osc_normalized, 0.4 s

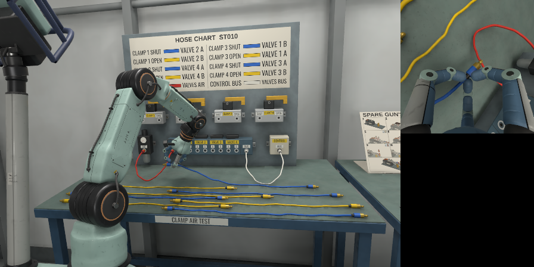R 479 -69 81, 14 50 -85, 93 22 28, 9, tips 0 -11 132, 15 8 130, -7 5 133. Base. Camera -706 -402 463, 97 16 -19, 15 -99 -4

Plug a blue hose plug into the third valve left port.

[0.116, -0.157, 0.138, 0.026, -0.024, -0.467, 1.00, 0.000, 0.000, 0.000, 0.000, 0.000, 0.000, 0.000, 0.000, 0.000, 0.000, 0.000, 0.000]
